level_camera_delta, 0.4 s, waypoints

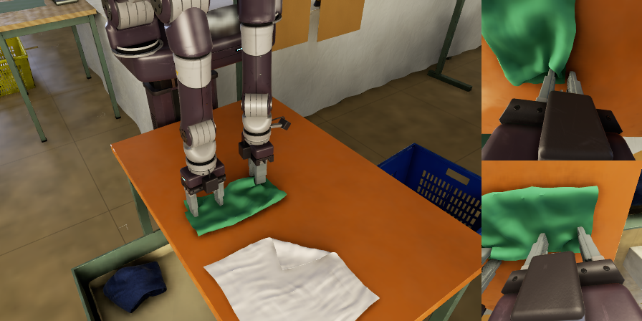R -106 666 672, 0 100 0, -85 0 -53, 60. L 26 665 778, 0 100 0, -39 0 92, 26. Base. Camera 1481, -2 62 79, 100 3 0

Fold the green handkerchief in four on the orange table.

R500502499500500499501 L500500499500500501489 B500500500
